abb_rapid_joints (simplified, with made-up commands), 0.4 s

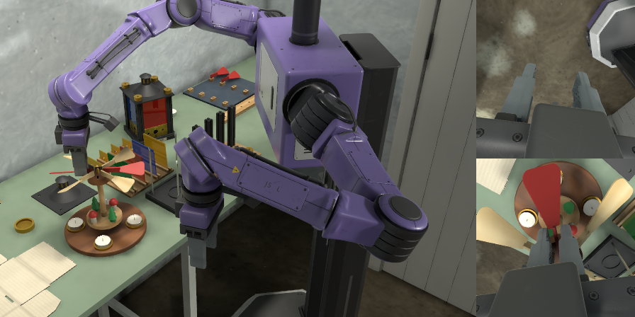R joints 118 -14 32 57 -3 -76 63, 585 24 198, 2 0 -100, -5 -100 0, 13. L joints 122 107 74 129 -35 -137 50, 330 430 270, 0 0 -100, -43 -90 0, 46. Torso joints 800. Base. Camera 400 1203 986, -14 -82 -55, -99 15 2
T_ROB_R: MoveAbsJ [118.2,-14.0,31.8,56.6,-3.4,-75.7,62.6], v10, fine, tool0;
T_ROB_R: g_MoveTo 13.2;
T_ROB_L: MoveAbsJ [122.3,106.8,74.0,129.0,-35.4,-137.3,50.2], v10, fine, tool0;
T_ROB_L: g_MoveTo 45.8;
Set_torso [799.7];
Set_base [0.0,0.0,0.0];

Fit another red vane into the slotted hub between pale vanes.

T_ROB_R: MoveAbsJ [125.5,-10.9,32.3,63.4,-1.8,-76.0,64.6], v100, fine, tool0;
T_ROB_L: MoveAbsJ [122.3,106.8,74.0,129.1,-35.4,-137.3,50.2], v10, fine, tool0;
